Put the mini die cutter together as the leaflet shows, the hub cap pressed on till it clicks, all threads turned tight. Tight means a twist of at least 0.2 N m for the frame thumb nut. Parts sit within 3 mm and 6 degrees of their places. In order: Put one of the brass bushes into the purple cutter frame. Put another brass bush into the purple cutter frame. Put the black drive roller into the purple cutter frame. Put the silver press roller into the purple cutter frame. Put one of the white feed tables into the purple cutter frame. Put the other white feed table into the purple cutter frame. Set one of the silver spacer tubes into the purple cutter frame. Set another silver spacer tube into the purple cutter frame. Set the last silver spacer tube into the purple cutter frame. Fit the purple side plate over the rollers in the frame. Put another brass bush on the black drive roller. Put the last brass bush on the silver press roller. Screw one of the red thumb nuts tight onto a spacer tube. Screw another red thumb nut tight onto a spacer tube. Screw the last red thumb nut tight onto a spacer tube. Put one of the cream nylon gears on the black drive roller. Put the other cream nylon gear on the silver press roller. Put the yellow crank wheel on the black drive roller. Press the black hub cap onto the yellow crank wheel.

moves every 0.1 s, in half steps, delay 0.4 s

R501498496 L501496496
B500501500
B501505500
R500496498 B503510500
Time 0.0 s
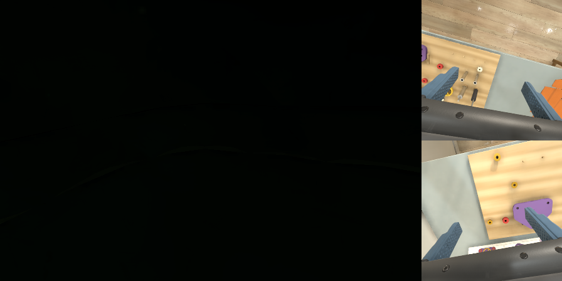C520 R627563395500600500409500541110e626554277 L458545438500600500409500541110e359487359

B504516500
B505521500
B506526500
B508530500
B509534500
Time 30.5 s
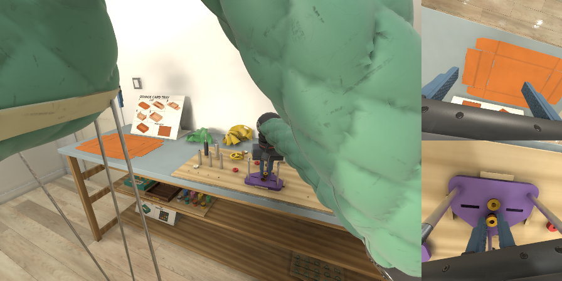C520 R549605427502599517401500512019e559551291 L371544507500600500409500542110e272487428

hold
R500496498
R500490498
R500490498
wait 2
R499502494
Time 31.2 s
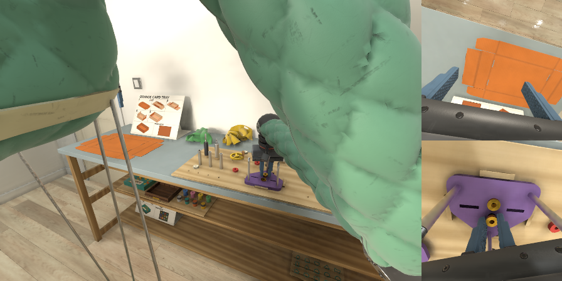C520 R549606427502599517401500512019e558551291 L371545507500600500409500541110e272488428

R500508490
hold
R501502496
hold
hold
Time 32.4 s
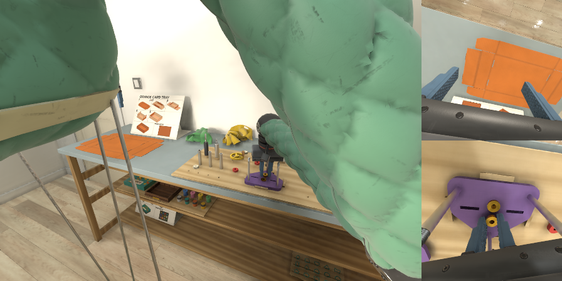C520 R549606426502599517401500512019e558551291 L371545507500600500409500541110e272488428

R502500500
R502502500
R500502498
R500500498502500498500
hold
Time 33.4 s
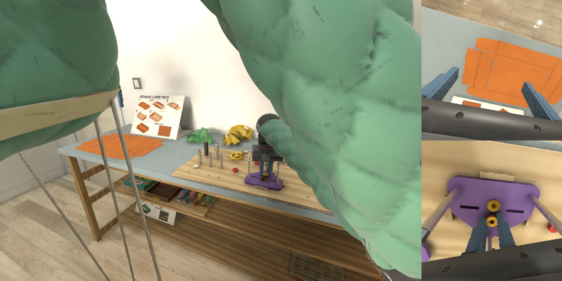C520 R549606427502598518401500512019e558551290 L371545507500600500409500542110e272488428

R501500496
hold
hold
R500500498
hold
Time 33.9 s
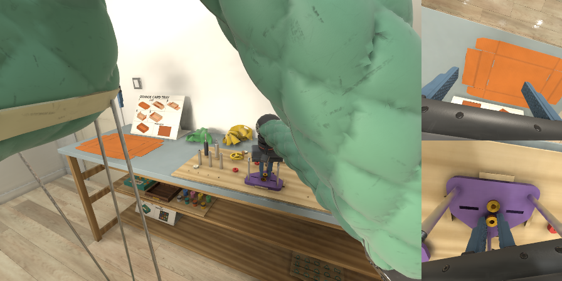C520 R548606427503598518401501512019e558552290 L371545507500600500409500541110e272488428

hold
hold
R500500498
R500502498
hold
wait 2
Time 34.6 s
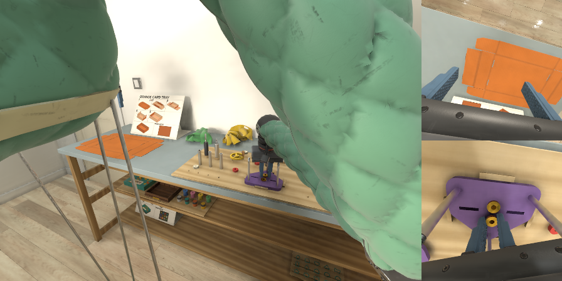C520 R549607427502598518401500512019e558552290 L371545507500600500409500541110e272488428

R501498496500500502511
hold
hold
hold
hold
hold
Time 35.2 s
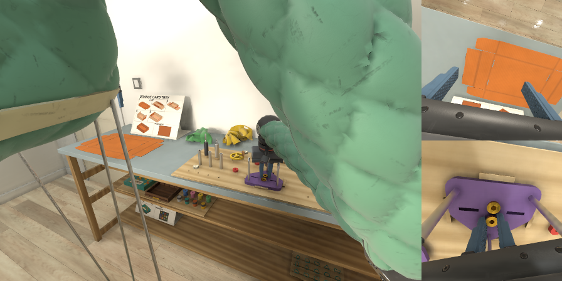C520 R548607427502598517401500512022e558552290 L371545507500600500409500541110e272488428

R502480498 L509476496
R507462497 L520460494
R526450491498500500500 L543472490
R548450483496500499500 L562502484
R571448480494500501500 L583520482500502500500
R587450475494500501500 L594526480
R597448473494500501500 L600530478
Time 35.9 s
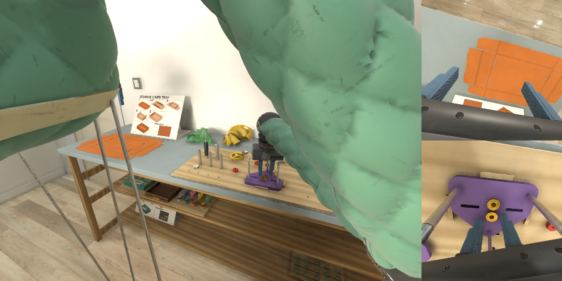C520 R549604426502598518401500512030e559551290 L373541507500600500409500542110e273487429

R594450470493500503500 L598528479500500500460
R594446470494500501500e541464498 L599530477500502500460
R592448470494500501500e537466499 L596528479502502500460
R594450470494500501500 L599530477502500498460
R598452471492500500500 L598528479500500498460
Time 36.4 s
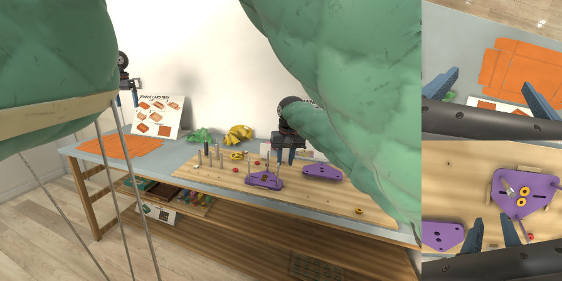C520 R567591421502599513401500512030e570542288 L394546503500600500409500542110e287501436

R598454471492500500500 L598530479500500500467
R596460471494500501500 L596530479
R593462472494500501500 L596530479500502500500
R587468473494500501500 L594528480
R568474479494500499500 L594530480
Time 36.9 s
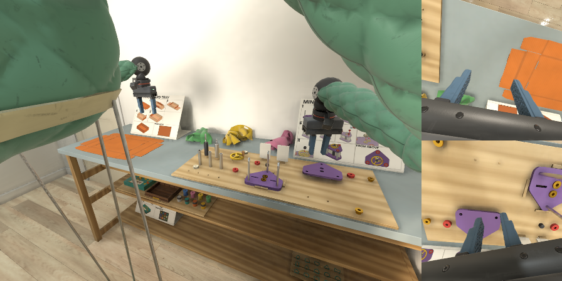C520 R593578414501600506401500511030e581531284 L421554498500600500410500543070e308516442

R548480483 L596530481
R524486491 L594530480
L594528480e594520509
R496496499500500500500 L596530479502502498500e594518509
L594528480
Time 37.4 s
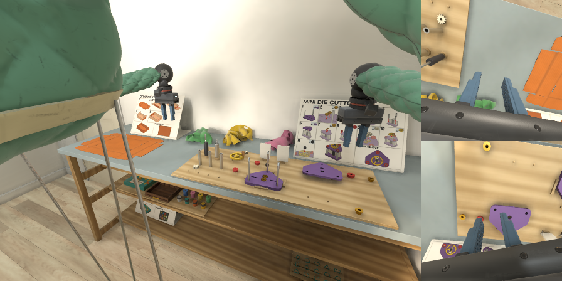C520 R617570407499600500401499511030e589521283 L447563493499600499410500544037e331526446

L592530480
L581524484
L564522485
L545518489
L522510494
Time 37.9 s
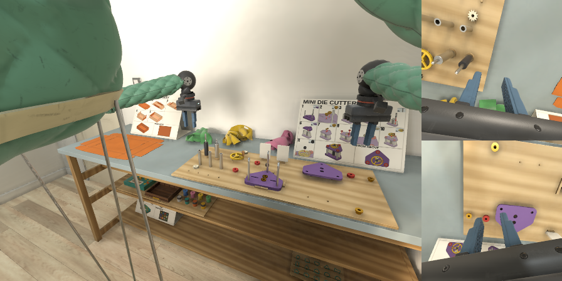C520 R620569406500600500401500511030e590520283 L473572488500600500410500544037e354532447

hold
hold
hold
L498496498
hold
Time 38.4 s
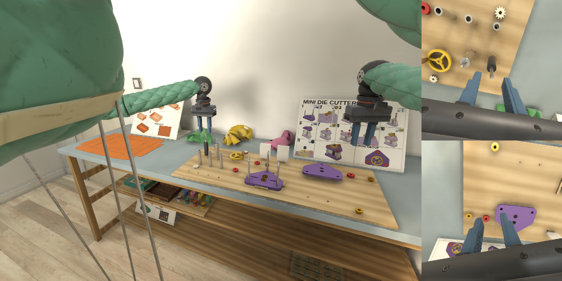C520 R620569406500600500401500511030e590520283 L489578485500600500410500544037e368535446

R496496499 L498496498
L496494497
hold
R496496499
hold
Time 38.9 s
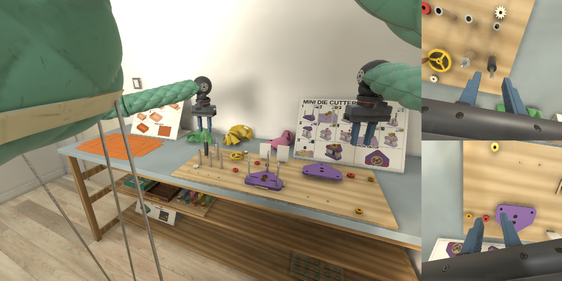C520 R620569406500600500401500511030e590520283 L489577485500600500410500544037e368535446

hold
L498520500498502500500
L498544502
L498558502
L496556501
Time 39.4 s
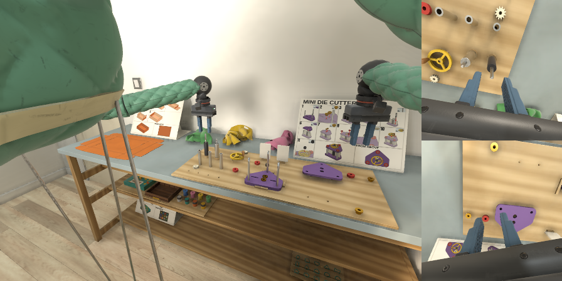C520 R620569406500600500401500511030e590520283 L488577485500600500410500544037e368535446

L496548499
L496540499
L498526500
L496518499e512498502
L498506500
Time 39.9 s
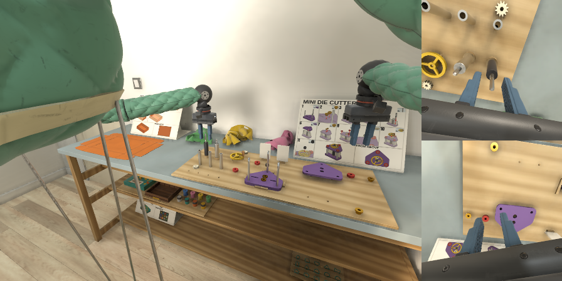C520 R620569407500600500401500511030e590520283 L488588485500600499411500545037e368538444

L498502500
hold
L496498497500500500463
hold
hold
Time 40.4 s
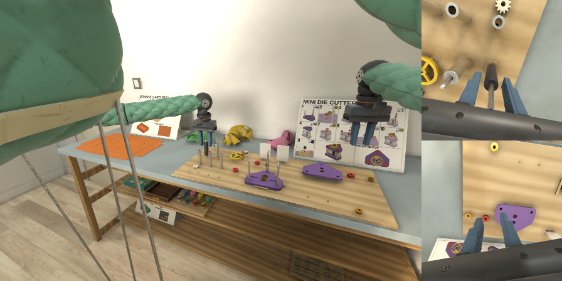C520 R620569406500600500401500511030e590520283 L488596485500600499411500545037e369539442

hold
hold
hold
hold
hold
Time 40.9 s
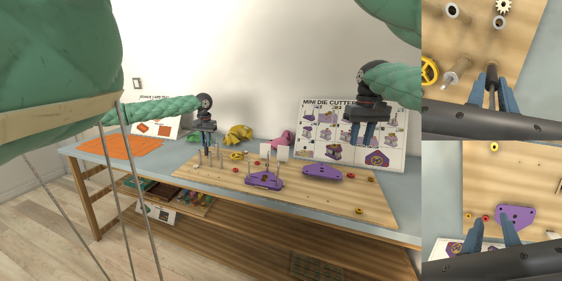C520 R620569406500600500401500511030e590520283 L488596485500600499411500545021e369539442

L496498501
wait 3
L498490500
L498482500
L498474500
L498464498
L504446491
L512426482
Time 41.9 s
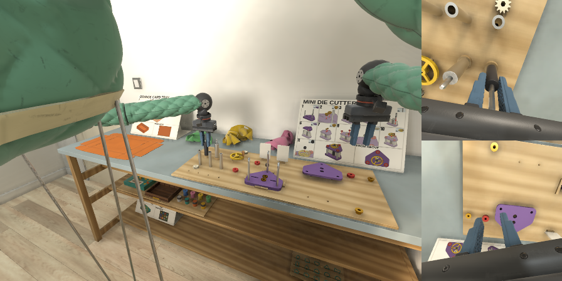C520 R620569406500600500401500511030e590520283 L488596485500600499411500545021e368539442

L520408473
L527402467
L532416462
L537442457
L548474443e556500497
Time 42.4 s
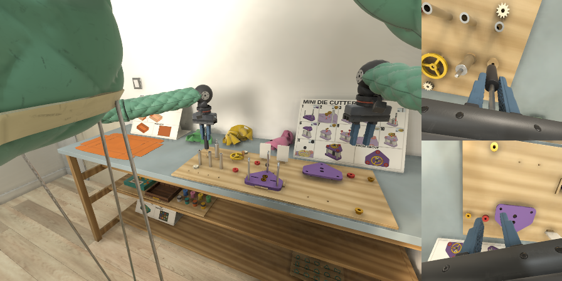C520 R620569407500600500401500511030e590520283 L490584484500600500411500545021e369537444

L557500430
L567516422
L570526418
L570528418
L568528418
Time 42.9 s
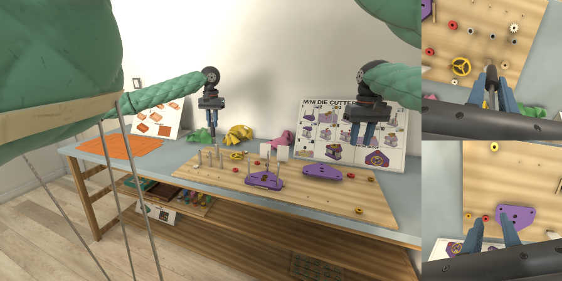C520 R620569406500600500401500511030e590520283 L499567473500600499411500545021e378535446

L570526418
L567526420e574508466
L570528416e577506463
L570528418e577506461
L565524423
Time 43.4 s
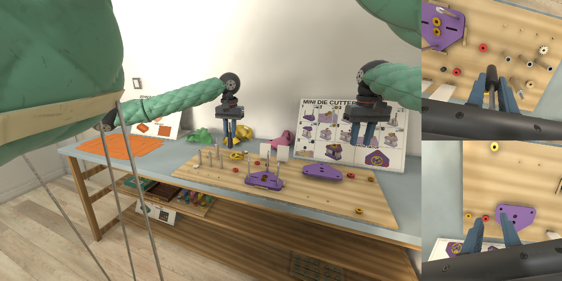C520 R620569406500600500401500511030e590520283 L518575452500600499411500545021e394541437

L560522426
L546518442
L533512460
L517504479
hold
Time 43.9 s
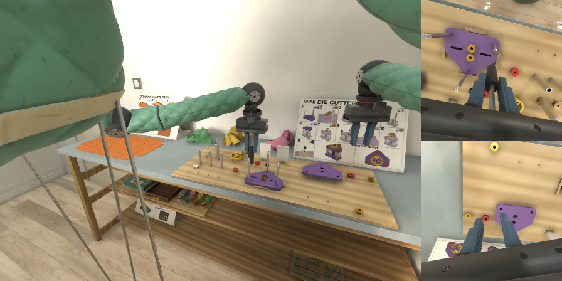C520 R620569406500600500401500511030e590520283 L537583431500600499411500545021e411544427

hold
L496494499
hold
L499504496
L501520494
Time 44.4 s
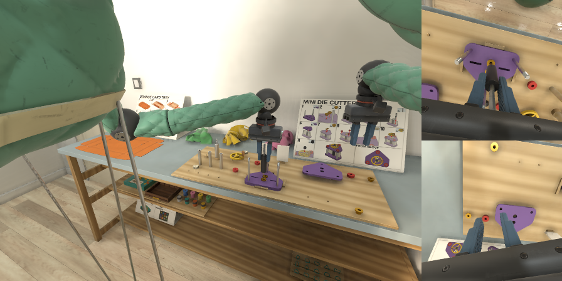C520 R620569406500600500401500511030e590520283 L545587421500600499411500545021e419545421

L501528496
L498522498
L498512500498500500500
hold
hold
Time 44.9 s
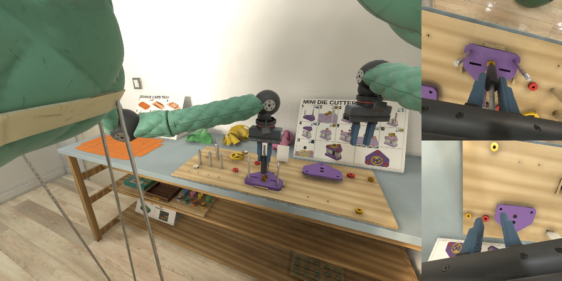C520 R620569406500600500401500511030e590520283 L545589421500600499411500545021e419546420

L496494497
hold
L496500499
L498508500
L498510500
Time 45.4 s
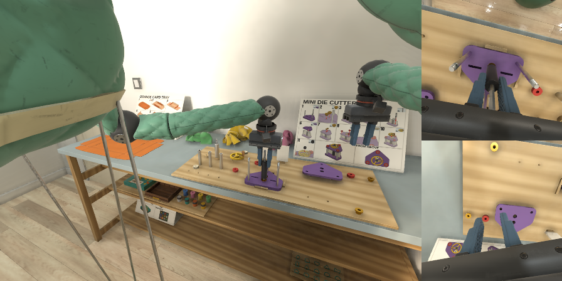C520 R620569407500600500401500511030e590520283 L546593421500600498411501545021e419546419

hold
hold
hold
L496498497500500500510
L496498497500500500509
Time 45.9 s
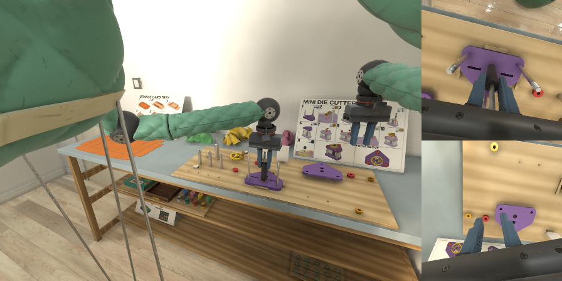C520 R620569406500600500401500511030e590520283 L546595421500600498411500545021e419547418

hold
hold
L498496500
hold
hold
hold
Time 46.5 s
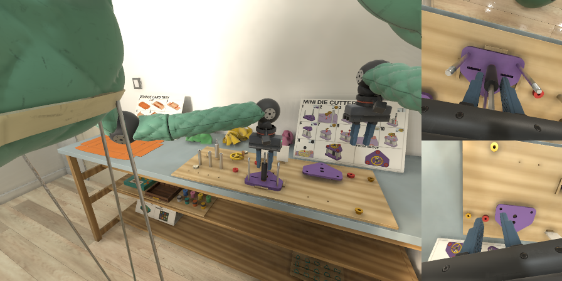C520 R620569406500600500401500511030e590520283 L546595421500600498411500545030e419547418

L496466499e514484511
L496436499e517480518
L498420502
L493422503
L485436515
L473460531502500500500
L457482550
